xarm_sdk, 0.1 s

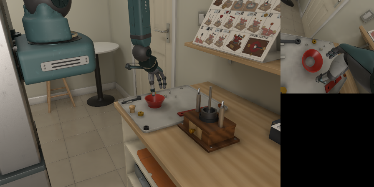R 502 187 101, 8 -11 -99, 85 53 1, 78, tips 15 0 124, 21 92 126, 4 93 126. Base. Camera -37 -667 525, 42 81 -40, 88 -48 -4
arm.set_servo_cartesian([502.4, 187.5, 101.4, 179.2, 7.9, 122.0])
arm.set_gripper_position(688)
arm.move_thumb(14.9, -0.2, 124.4)
arm.move_index(21.1, 92.3, 126.1)
arm.move_middle(3.9, 92.8, 126.1)
base.move(0.0, 0.0, 0.0)

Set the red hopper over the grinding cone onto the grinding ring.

arm.set_servo_cartesian([502.5, 187.6, 81.3, 179.1, 7.8, 122.0])
arm.set_gripper_position(850)
arm.move_thumb(14.9, -18.4, 118.9)
arm.move_index(21.1, 113.1, 119.6)
arm.move_middle(3.9, 112.8, 122.1)
